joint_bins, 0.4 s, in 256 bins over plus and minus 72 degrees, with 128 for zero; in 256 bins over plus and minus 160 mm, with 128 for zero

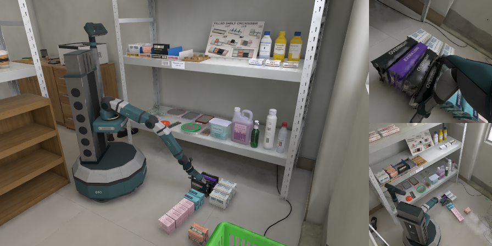R joints 13 102 45 -1 25, 711 -126 86, 6 24 -97, 84 -54 -8, 96, tips 15 -36 106, 21 131 107, 4 131 107. Torso joints 194. Base. Camera 683 -1653 1253, -4 92 -40, 100 4 -1

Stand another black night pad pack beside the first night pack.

125 116 164 103 133 255 128 128 128 128 128 128 129 128 128 128 128 128 128
